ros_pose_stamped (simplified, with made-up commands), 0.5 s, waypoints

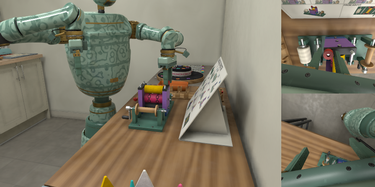R 363 -330 260, 0 0 -100, -90 43 0, 110. L 527 42 165, 0 0 -100, 27 -96 0, 33. Base. Camera 1169 -742 424, -69 65 -30, 69 72 -3
right_pose: {position: {x: 0.3627, y: -0.3303, z: 0.2601}, orientation: {x: -0.532, y: 0.847, z: -0.001, w: 0.000}}
right_gripper: {position: 0.1100}
left_pose: {position: {x: 0.5269, y: 0.0424, z: 0.1646}, orientation: {x: -0.991, y: -0.136, z: -0.001, w: 0.001}}
left_gripper: {position: 0.0328}
base: {forward: 0.0000, left: 0.0000, turn_left: 0.000}

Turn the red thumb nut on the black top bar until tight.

right_pose: {position: {x: 0.3627, y: -0.3302, z: 0.2602}, orientation: {x: -0.532, y: 0.847, z: -0.001, w: 0.000}}
left_pose: {position: {x: 0.5267, y: 0.0425, z: 0.1647}, orientation: {x: -0.772, y: -0.635, z: -0.001, w: 0.002}}
